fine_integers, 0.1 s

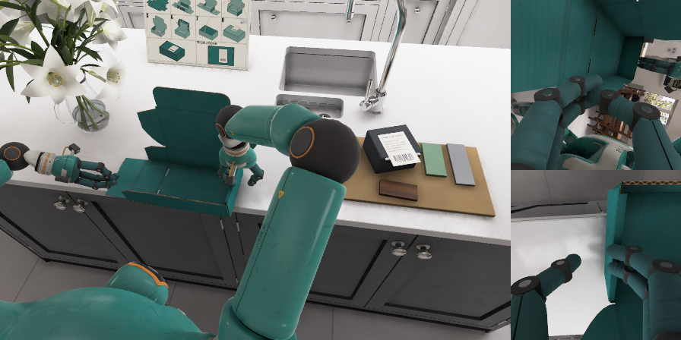R 489 -141 86, 6 2 -100, 1 100 2, 30, tips 0 -26 146, 12 20 144, -12 21 145. L 459 216 78, 16 -86 -49, 9 -48 87, 0, tips 0 -1 139, 12 -1 144, -12 -1 144. Base. Camera -17 -295 824, 59 13 -80, 15 -99 -5
48943,-14135,8629,172,30776,363,2954,0,-2619,14581,1152,2018,14425,-1152,2072,14496,45874,21582,7787,20748,1971,1108,0,0,-99,13943,1152,-115,14429,-1151,-114,14448,0,0,0

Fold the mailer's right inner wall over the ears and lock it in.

48938,-14260,7729,197,30846,-15,4152,0,-2613,14586,1151,3367,15026,-1152,3221,14896,46070,21580,7885,20761,1976,1117,39,0,651,14193,1152,-566,14628,-1151,-564,14646,-2,6,2
